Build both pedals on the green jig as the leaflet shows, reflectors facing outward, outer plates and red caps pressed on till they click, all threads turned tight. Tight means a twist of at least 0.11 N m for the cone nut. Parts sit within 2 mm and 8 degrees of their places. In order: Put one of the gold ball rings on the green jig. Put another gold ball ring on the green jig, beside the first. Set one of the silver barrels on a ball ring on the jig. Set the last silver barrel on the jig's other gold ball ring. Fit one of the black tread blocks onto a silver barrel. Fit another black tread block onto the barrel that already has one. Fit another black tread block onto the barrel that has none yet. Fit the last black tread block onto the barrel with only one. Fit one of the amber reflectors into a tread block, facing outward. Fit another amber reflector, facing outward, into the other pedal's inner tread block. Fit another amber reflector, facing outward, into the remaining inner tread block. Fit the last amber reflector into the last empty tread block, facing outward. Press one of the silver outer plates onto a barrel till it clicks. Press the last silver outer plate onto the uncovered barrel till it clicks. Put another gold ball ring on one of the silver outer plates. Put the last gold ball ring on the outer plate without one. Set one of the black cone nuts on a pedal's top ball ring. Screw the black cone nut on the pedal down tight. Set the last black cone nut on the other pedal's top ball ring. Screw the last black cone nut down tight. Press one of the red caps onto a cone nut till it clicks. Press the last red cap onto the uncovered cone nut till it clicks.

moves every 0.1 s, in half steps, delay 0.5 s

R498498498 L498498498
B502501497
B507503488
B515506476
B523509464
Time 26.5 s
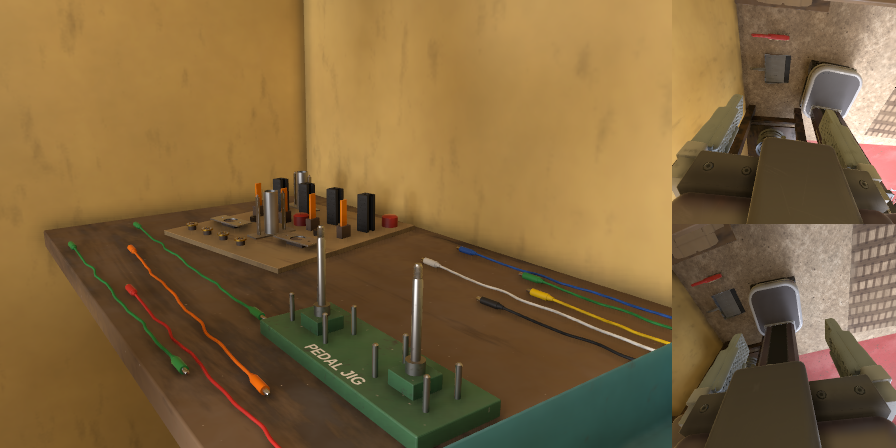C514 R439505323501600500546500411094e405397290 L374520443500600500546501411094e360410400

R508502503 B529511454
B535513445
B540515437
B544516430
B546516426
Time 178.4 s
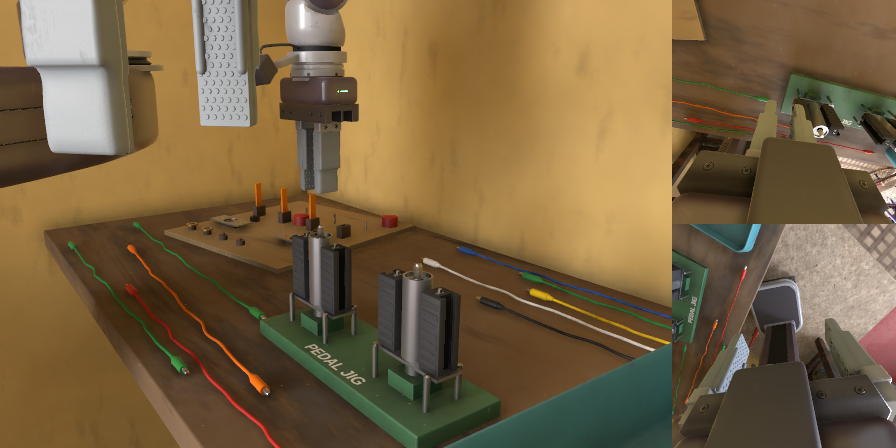C514 R484506314500600500471500404094e434400314 L497535430500600499560499420020e478412422

L491506602502496499500
L488508602502494499500
L486508601503494501500
L486508601504494500500
L485508599504494500500
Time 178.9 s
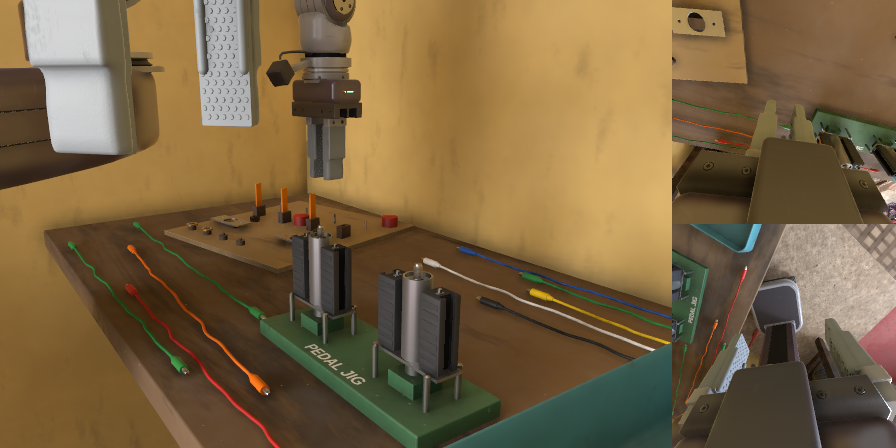C514 R484506314501600500471500404094e434401314 L498536459500600499564499423020e477417439

L485508599503496501500
L486510601502496499500
L486514598502494499500
L486522594503494501500
L489530585503494501500
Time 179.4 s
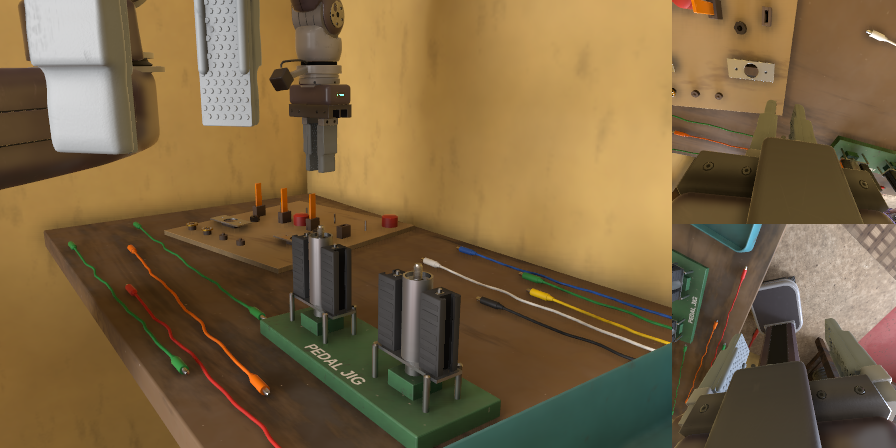C514 R484506314501600500471500404094e434401314 L495538487500600499567499426020e473425454

L494534551
L497532518
L498518504
hold
hold
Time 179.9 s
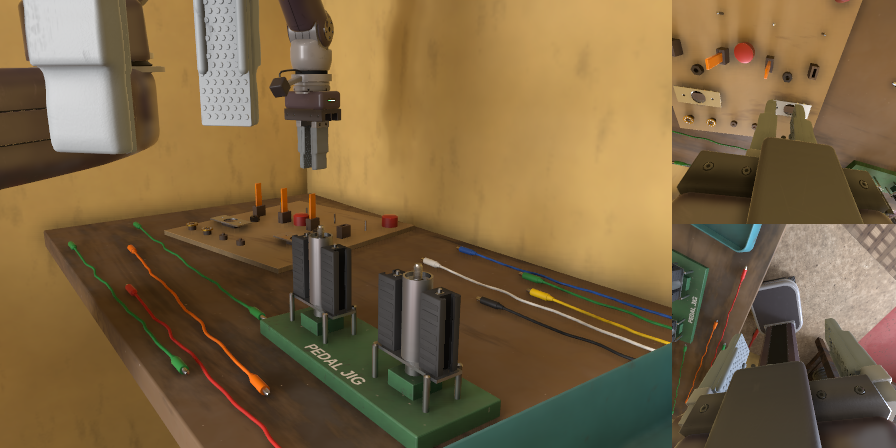C514 R484506314501600500471500404094e434400314 L491542515500600499571500430020e470439468

hold
L501508497
L500520496502502499500
L500528496
L498532497
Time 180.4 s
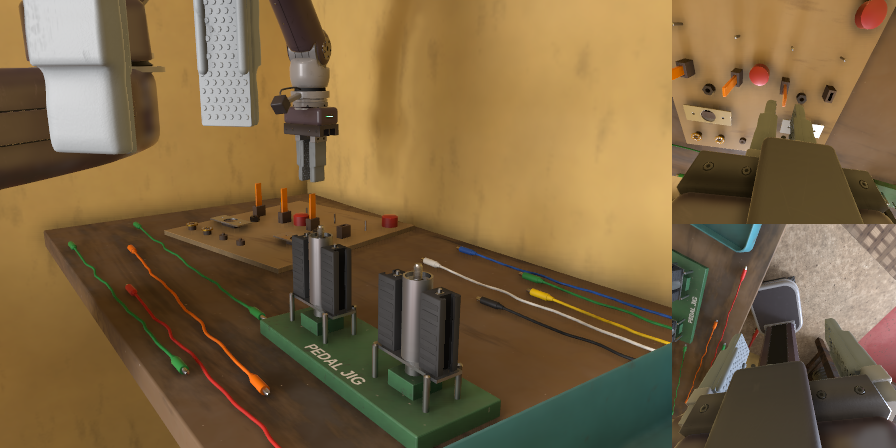C514 R484506314500600500471500404094e434400314 L490549522500600500572500431020e470447473

L499522498
L499510498
hold
L499498498
hold
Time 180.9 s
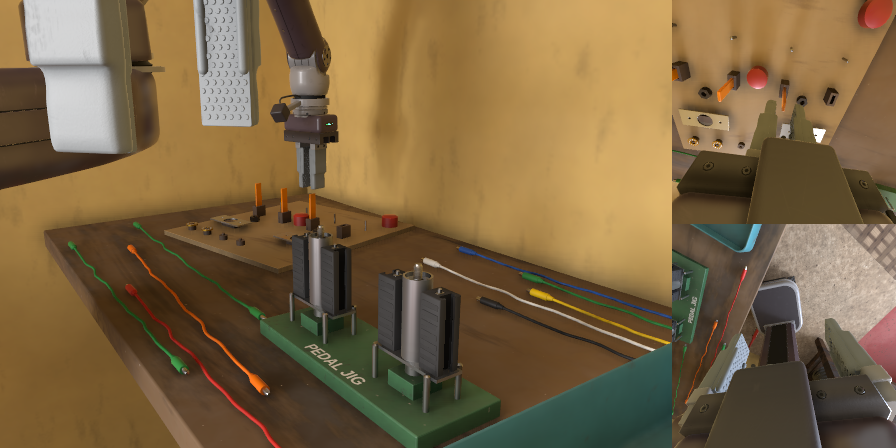C514 R484506314500600500471500404094e434401314 L491553522500600501571500430020e470450473

L499498498500502500480
hold
L499498498500500500500
hold
hold
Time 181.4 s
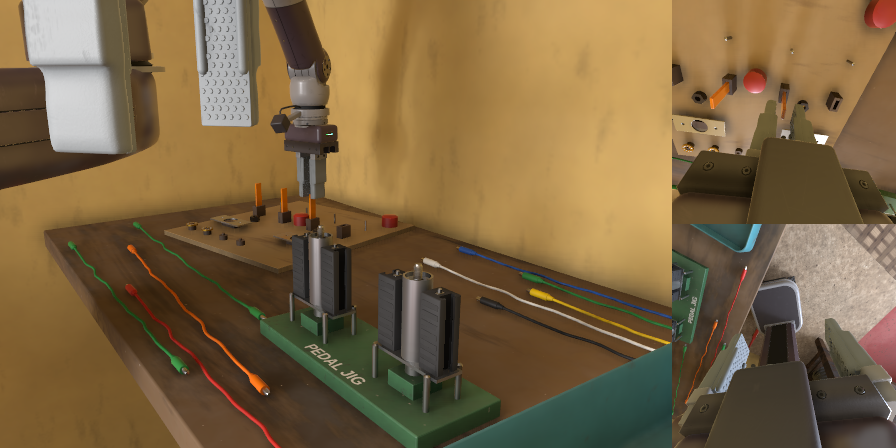C514 R484506314500600500471500404094e434401314 L491556521500600501571500430020e471452474

hold
L499486498
L499472498
L499462498
L500460493
L506450475
L512444452500502500500
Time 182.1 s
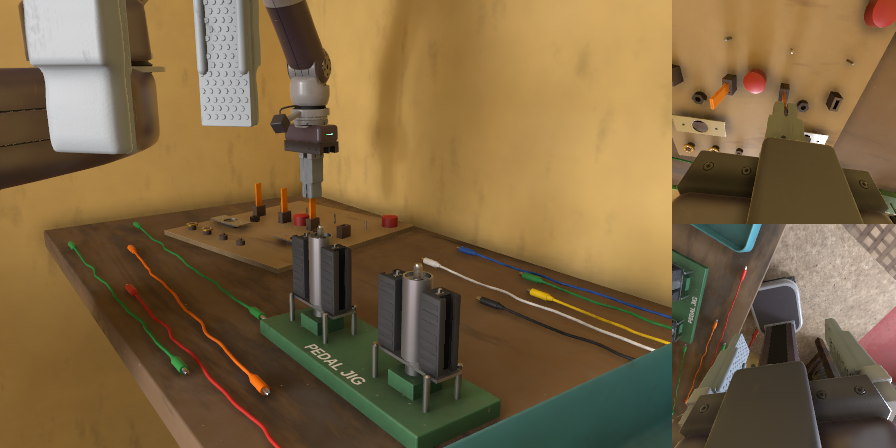C514 R484506314500600500471500404094e434401314 L491556521500600501571500430003e471452474

L520452426498504501500
L525462409498504501500
L527470400497506499500
L528476398497506499500
L529480399498504501500
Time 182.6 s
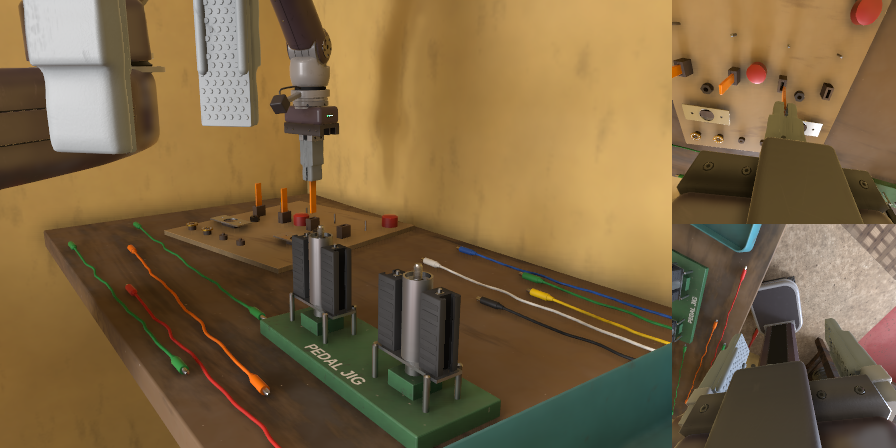C514 R484506314500600499471500404094e434401314 L491546519500600501571501430003e470443471

L529480399498504501500
L528482398497506499500
L528482398
L528482398497504499500
L527482396497504499500
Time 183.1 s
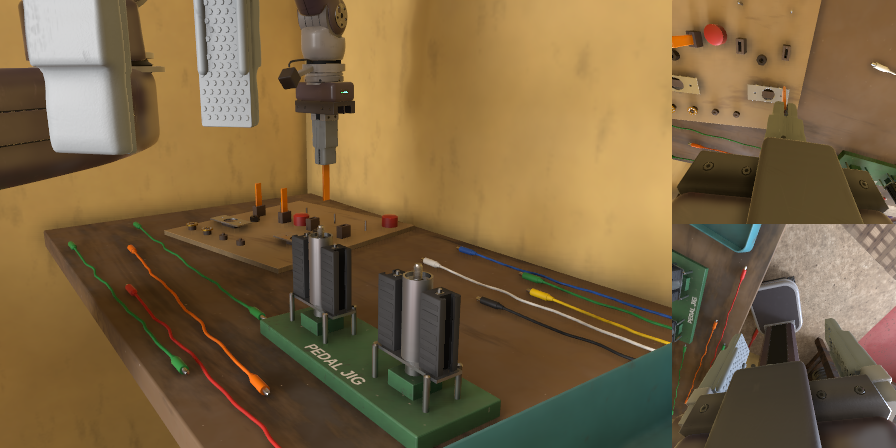C514 R484506314500600499471500404094e434401314 L498537496500600501568501427003e474427457

L524484395497506499500
L522484396
L521484395498504501500
L518484394498504501500
L516484393497504499500
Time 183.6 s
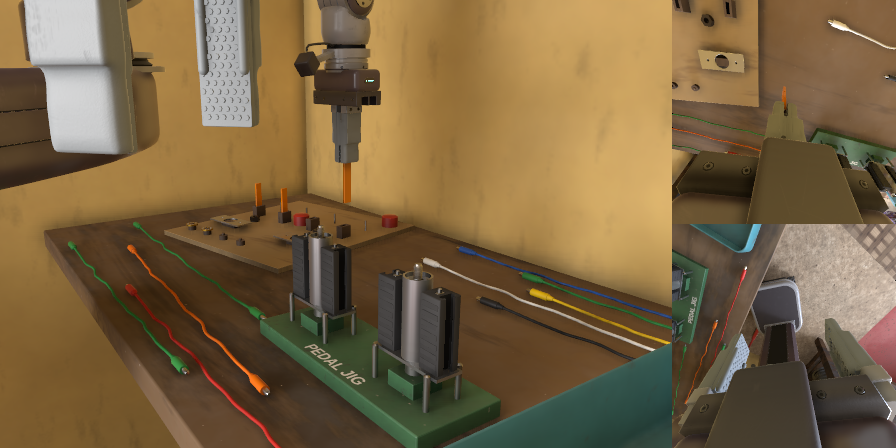C514 R484506314500600499471500404094e434401314 L507532469500600501565501424003e478418440

L514484394497504499500
L511484397497504499500
L507484394497504499500
L502484395497504499500
L500484394497506499500
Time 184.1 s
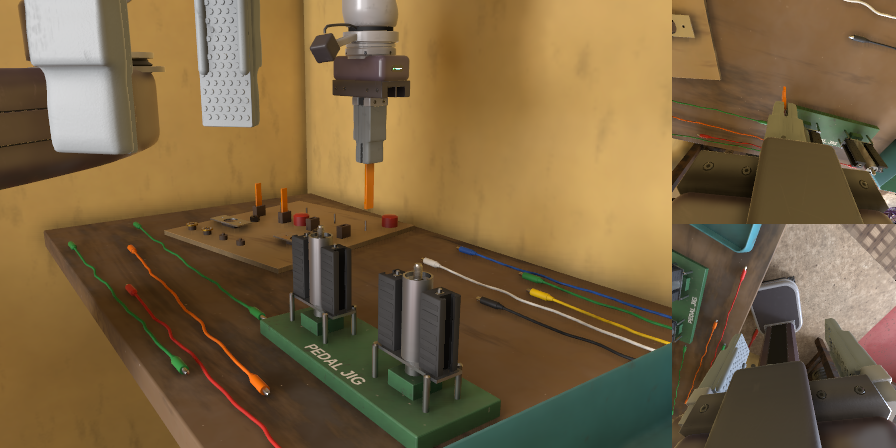C514 R484506314500600499471500404094e434401314 L513528440500600502562501422003e481412424

L497486393
L493490395497504499500
L490500398497504499500
L491510407498504501500
L492520439498504501500
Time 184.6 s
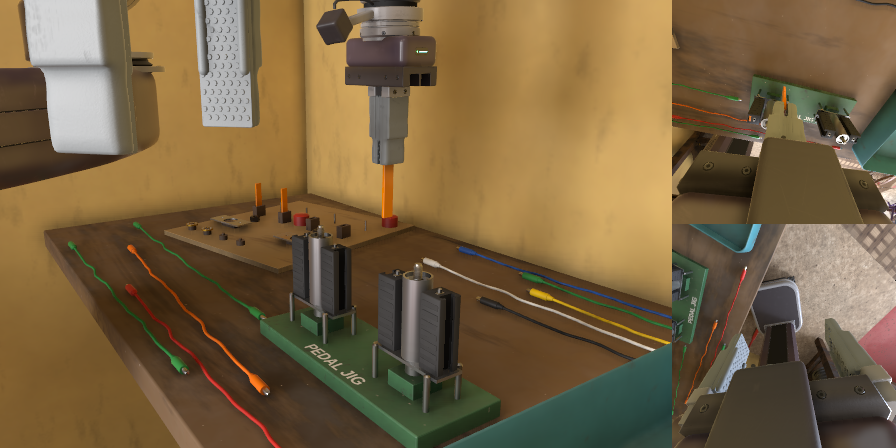C514 R484506314500600499471500404094e434401314 L517524412501600502559501419003e479408408

L495526473
L497518492
L497506499497500499500
hold
L497498499
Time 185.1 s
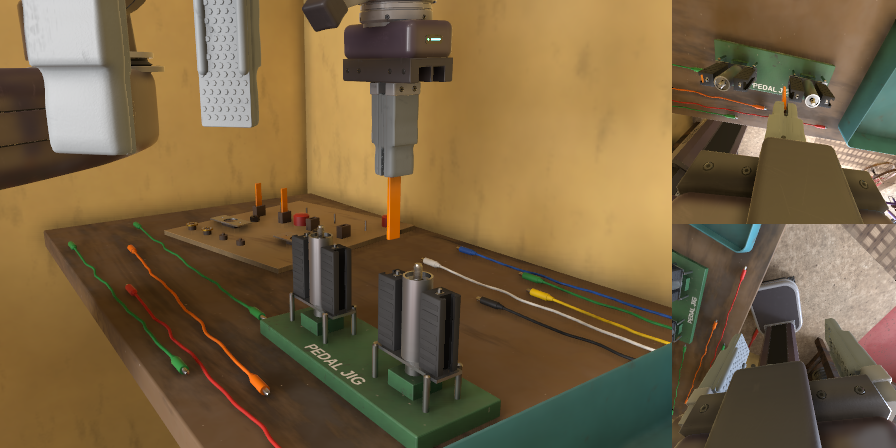C514 R484506314500600500471500404094e434401314 L515523384501600502556501417003e478408394

hold
hold
L498502501500498500500
L497506499498496501500
L497510499
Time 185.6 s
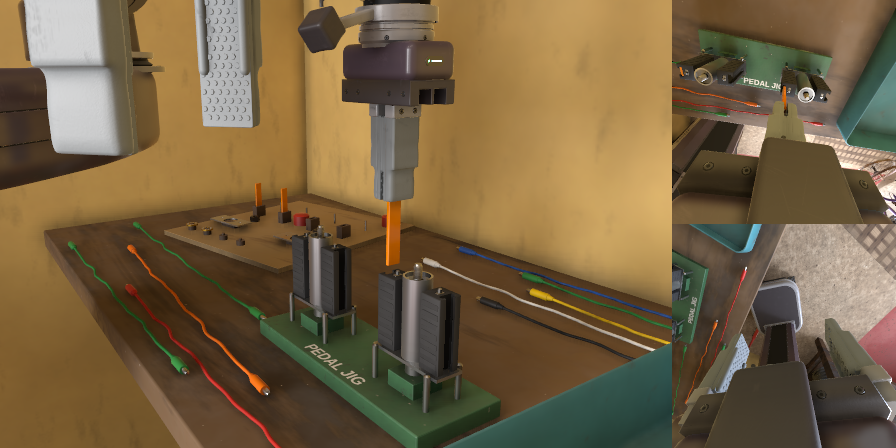C514 R484506314500600500471500404094e434401314 L515527381501600500555500417003e480411392

L497510499500498500500
L498508501
L498506501
hold
L497500499
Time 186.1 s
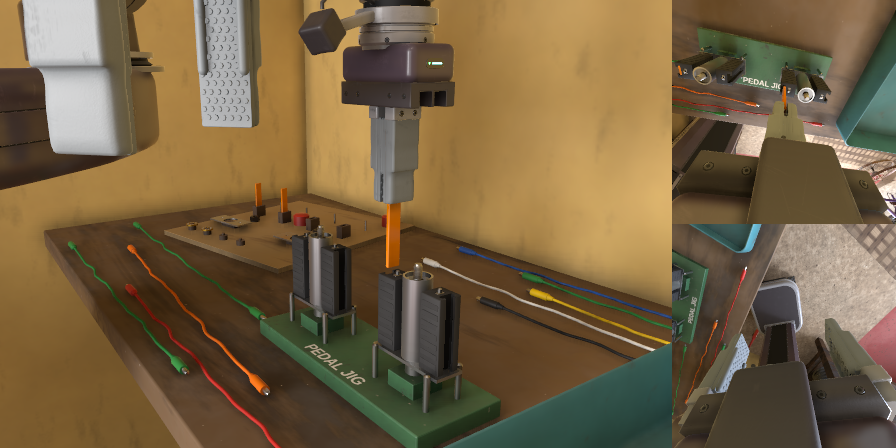C514 R484506314500600500471500404094e434401314 L515528380500600500556500417003e481411391

hold
hold
L498510501
L498522501
L498532501
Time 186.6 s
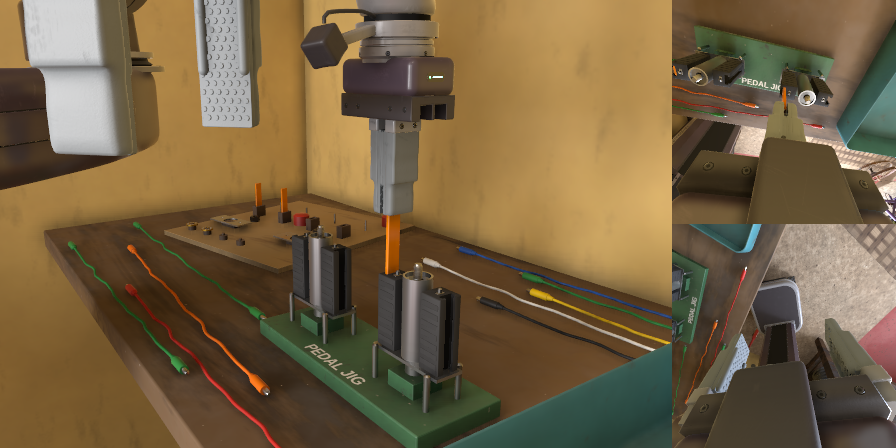C514 R484506314500600500471500404094e434401314 L515530380500600500557500418003e483413391

L498540501
L498540501
L500532500
L498522501
L496512500
hold
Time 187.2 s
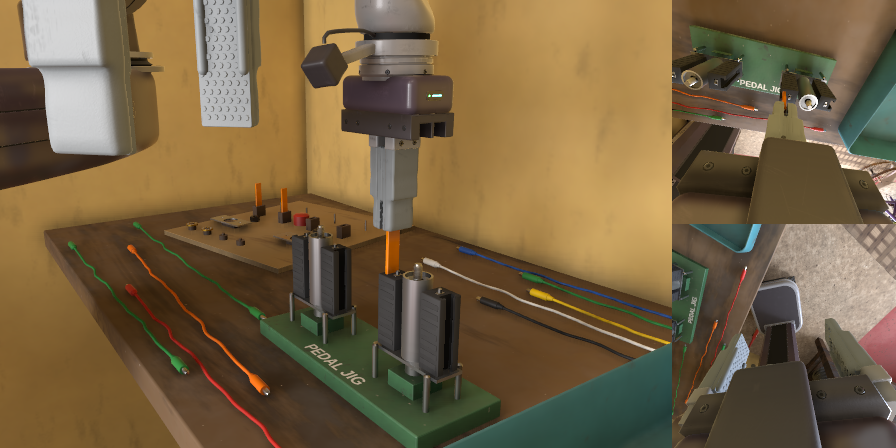C514 R484506314500600500471500404094e434401314 L515535380500600500557500418003e486416390

hold
L498498501
hold
L498498501500500500511
hold
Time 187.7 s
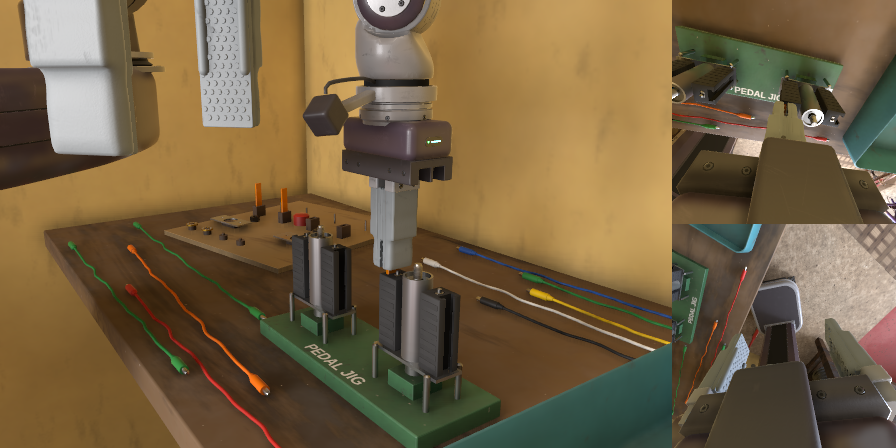C514 R484506314500600500471500404094e434401314 L515543380500600500557500418003e491422388

hold
hold
hold
hold
L497482499
L499466506
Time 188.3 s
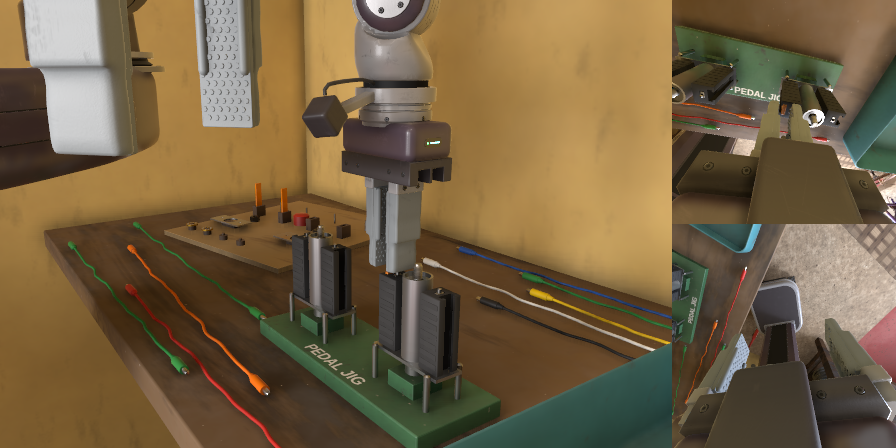C514 R484506314500600500471500404094e434401314 L515543380500600500557500418014e491422388

L502458534500498500500
L504458566500498500506
L505474591500498500500
L506490603501496502500
L501500608501496502500
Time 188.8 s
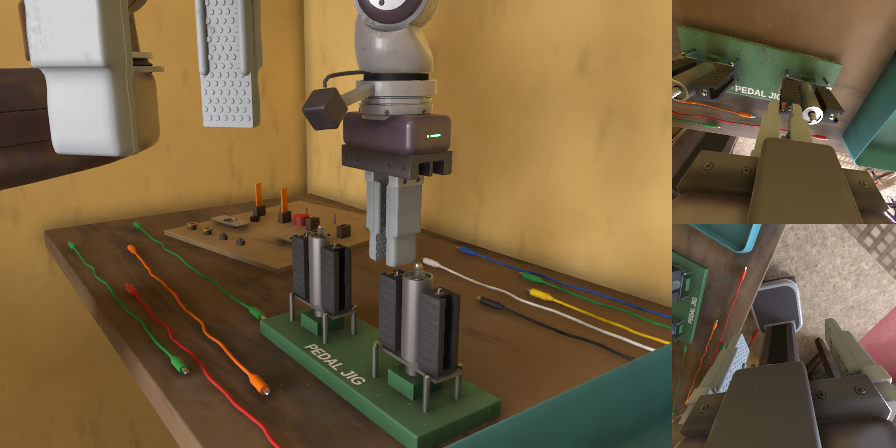C514 R485506313500600500471500404094e434401314 L515541380500600500557500418014e490420389

L499502607502496499500
L493504609
L489504606503496501500
L484504607503496501500
L481504609504496500500
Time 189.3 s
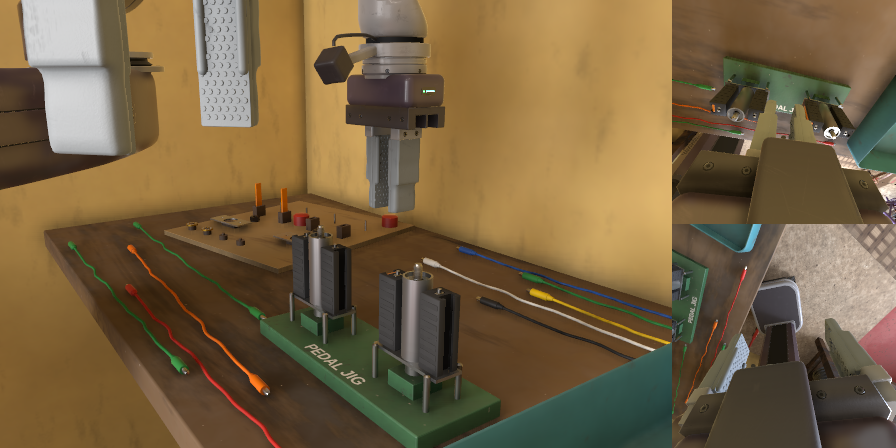C514 R484506314500600500471500404094e434401314 L516534402500600499559499419020e486414402

L477504606504496500500
L473504604503496501500
L471504604
L468506603503496501500
L463504603
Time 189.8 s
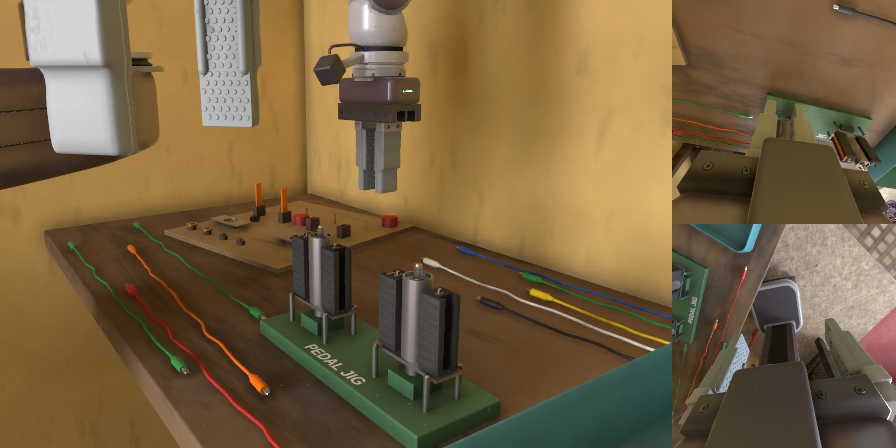C514 R484506314500600500471500404094e434401314 L514535431500600499562499421020e485416419

L462504602503496501500
L460506598503496501500
L458506599503496501500
L457504600503496501500
L457504598503496501500
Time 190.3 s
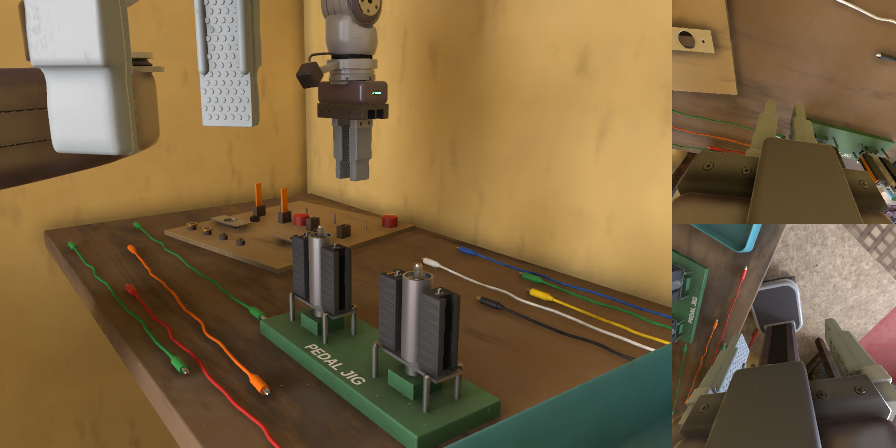C514 R484506314500600500471500404094e434401314 L507537460500600499564499423020e481419437

L457506598503496501500
L456506599503496501500
L456506599503496501500
L457506598503496501500
L458508599502496499500
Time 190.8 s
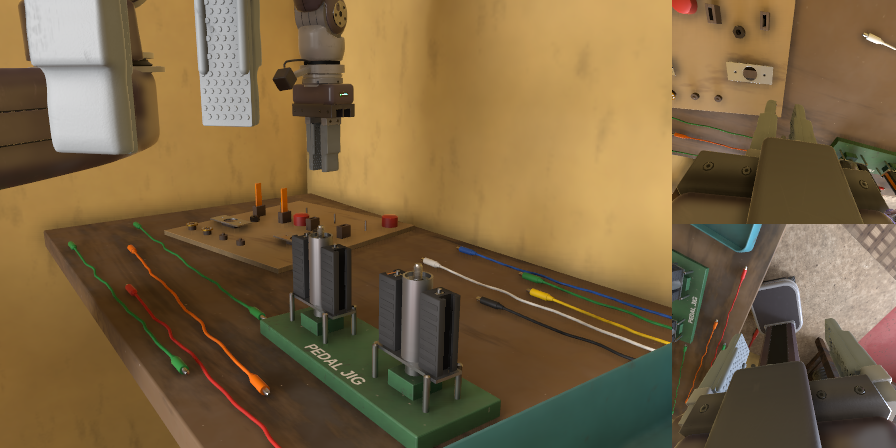C514 R484506314500600500471500404094e434401314 L496538488500600499567499426020e474424452

L460512598502496499500
L461520595503496501500
L466528585503496501500
L477534554
L491534522
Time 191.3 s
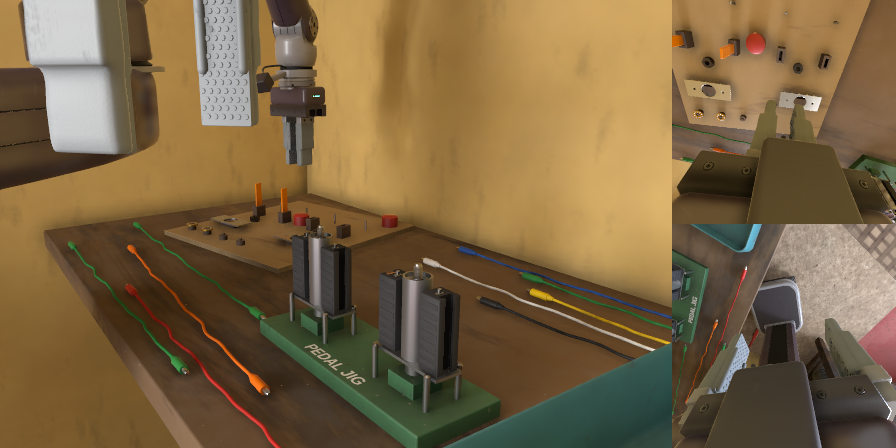C514 R484506314501600500471500404094e434401314 L484540515500600499570499428020e467434466

L496520505
hold
hold
hold
L501510497
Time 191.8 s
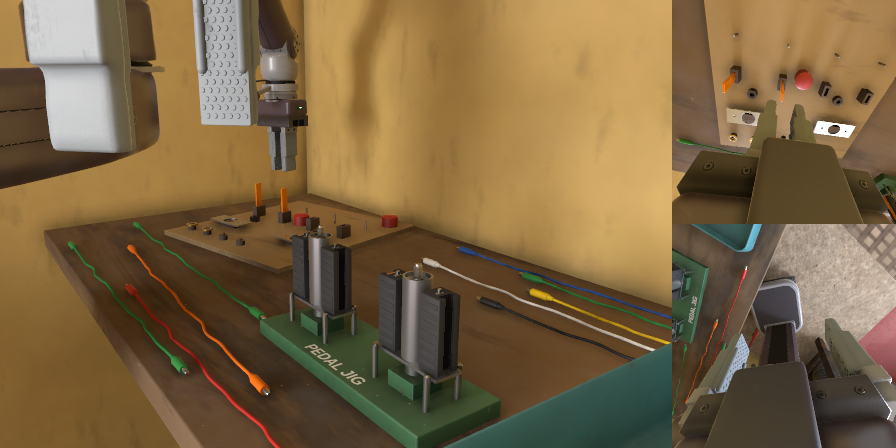C514 R484506314501600500471500404094e434400314 L476547535500600499572499430020e461452478

L501520497
L501528497503502501500
L499530498
L498522497
L498510497
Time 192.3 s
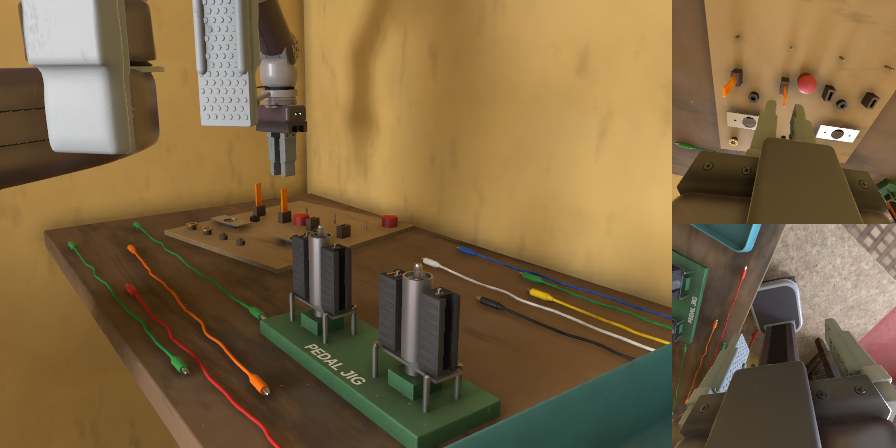C514 R484506314501600500471500404094e434401314 L476549536500600500572500430020e461455479

L501504497
L501500497
hold
L499498498500500500480
hold
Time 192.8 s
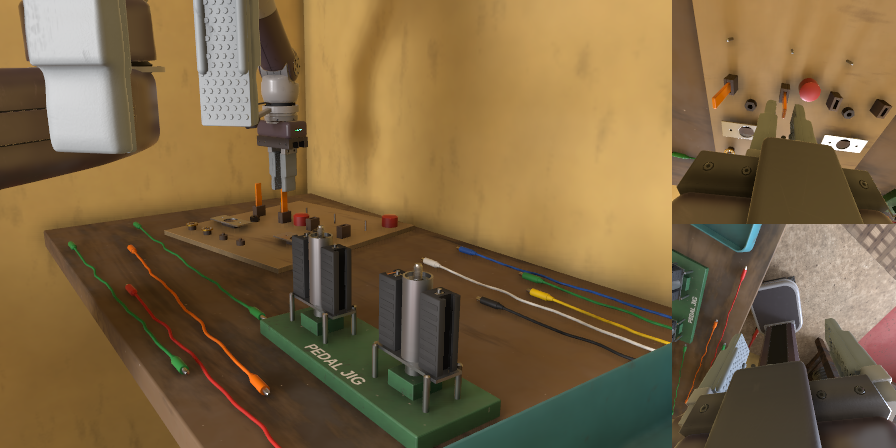C514 R484506314500600500471500404094e434401314 L476556536500600501571501430020e461459480

hold
hold
hold
hold
hold
hold
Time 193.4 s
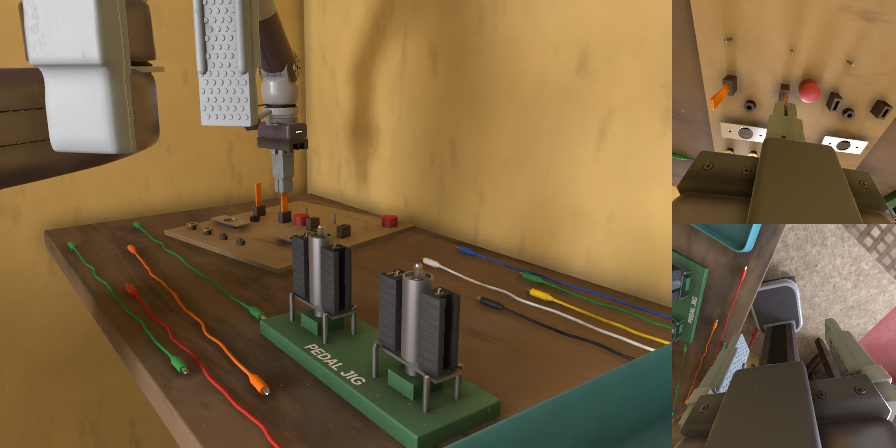C514 R484506314500600500471500404094e434401314 L476556536500600501571501430002e462460480

L500496496
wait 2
L499498498
hold
L499496498
L499486498
L499472498
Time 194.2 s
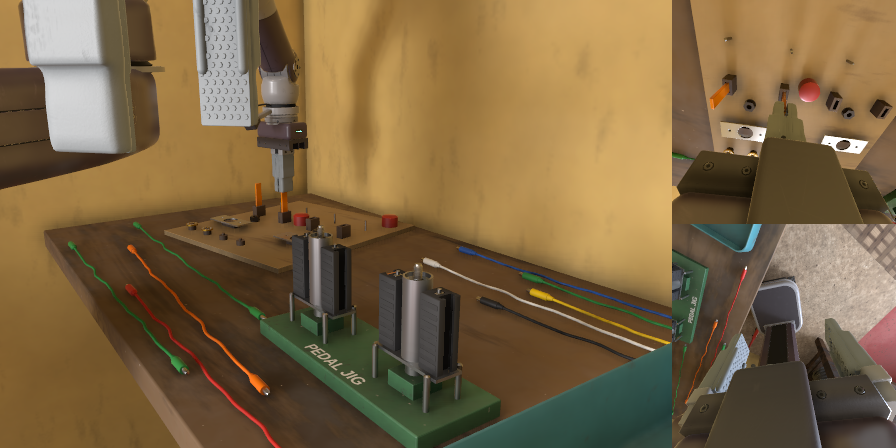C514 R484506314501600500471500404094e434401314 L476556535500600501571501430003e462459480

L501462497
L500458493
L510450475500502500500
L521442454500504500500
L532446430498504501500
L539456412498504501500
